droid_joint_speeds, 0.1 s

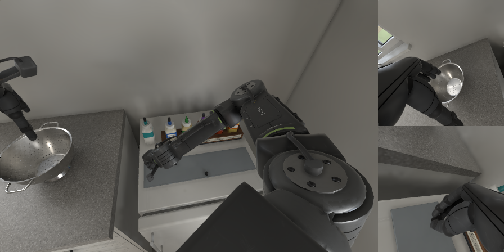R joints 70 50 -111 112 18 -52 87, 469 -172 70, 0 0 -100, 99 15 0, 5, tips 13 30 105, 20 46 105, 5 48 106, -8 34 50, -18 33 45. L joints 135 23 -116 107 -89 66 -98, 510 33 447, 0 0 -100, -100 0 0, 81, tips 13 10 103, 18 -89 104, 3 -90 105, -11 -90 102, -24 -88 86. Torso joints 871. Base. Head -42 47. Camera 114 -53 691, 51 -45 -73, -67 -75 0

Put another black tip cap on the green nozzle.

[0.49, 0.67, -0.08, -0.04, 0.74, 0.52, -0.89, 1.00, 0.000, 0.011, -0.010, 0.000, 0.000, 0.000, 0.000, 0.000, 0.000, 0.000, 0.010, -0.010, -0.001, 0.003, -0.011, -0.01, 0.00, -0.02, 0.02, -0.03, -0.02, 0.02, 0.00, 0.000, 0.000, 0.000, 0.000, 0.000, 0.000, 0.000, 0.000, 0.000, 0.000, 0.000, 0.000, 0.000, 0.000, 0.000, 0.011, 0.000, 0.000, 0.00, 0.00, 0.00]
